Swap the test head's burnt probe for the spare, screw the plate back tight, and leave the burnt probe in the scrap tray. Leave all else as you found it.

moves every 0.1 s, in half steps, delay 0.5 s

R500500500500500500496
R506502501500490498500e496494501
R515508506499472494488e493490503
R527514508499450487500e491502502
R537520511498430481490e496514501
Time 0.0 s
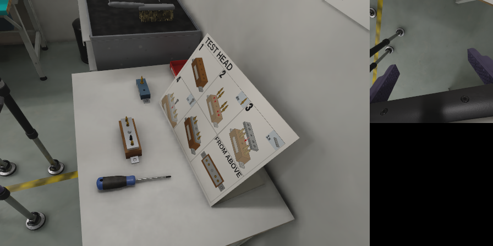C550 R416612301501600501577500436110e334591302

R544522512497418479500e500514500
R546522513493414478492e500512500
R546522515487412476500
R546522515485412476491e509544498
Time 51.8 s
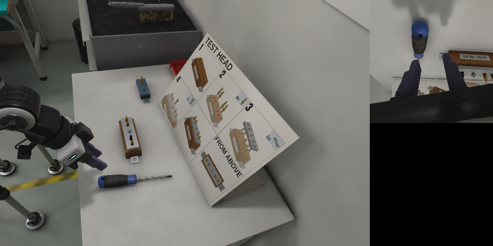C550 R464634326540591509438520576036e356578299

R525492568483420527500e605488533
R521502558488428524500e593500532
R514516536494454515500e557508520
R505526514499482506500
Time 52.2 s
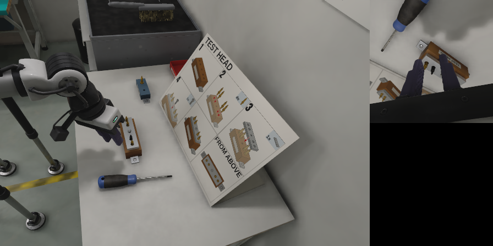C550 R470632340520598505405518525026e378570302

R500522500
hold
hold
hold
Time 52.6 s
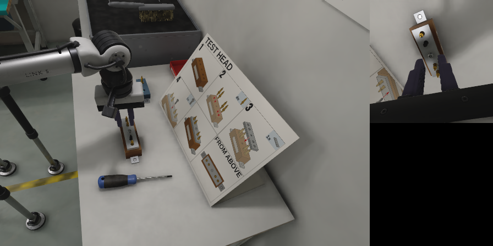C550 R475631353501600500404501471022e397569308

R500510500
R500522500
R500530500
R500532500
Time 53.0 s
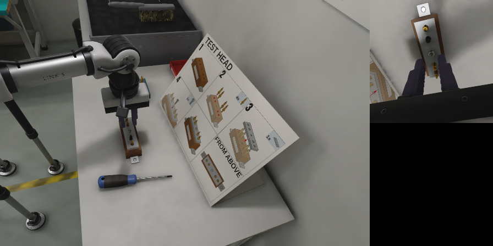C550 R475634353500600500405500467022e397570308

R500526500
R500520500
hold
R500504500
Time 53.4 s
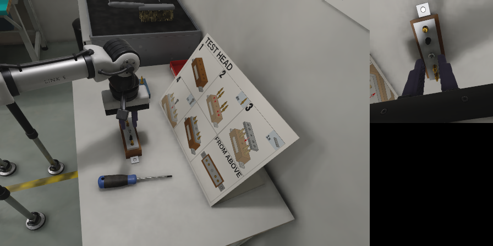C550 R475638353500600500405500468022e397573308

hold
R500500500500500500478
hold
hold
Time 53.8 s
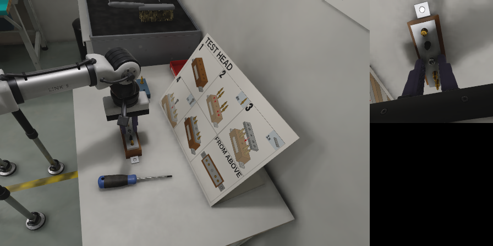C550 R475642353500600500405500468022e398575307

hold
hold
hold
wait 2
R500500500500480500500e501494502
